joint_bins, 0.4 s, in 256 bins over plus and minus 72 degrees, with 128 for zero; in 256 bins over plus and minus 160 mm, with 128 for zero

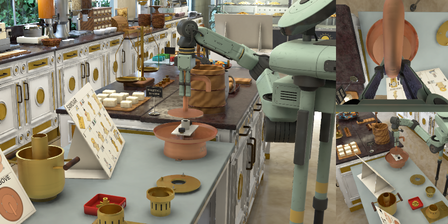R joints 62 111 -59 99 -62 115 -147, 640 -58 256, 1 0 -100, -27 96 0, 18. Torso joints 551. Base. Camera -338 1616 668, 52 -82 -25, -84 -54 0

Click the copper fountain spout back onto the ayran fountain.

131 129 123 132 129 123 127 0 129 128 128 128
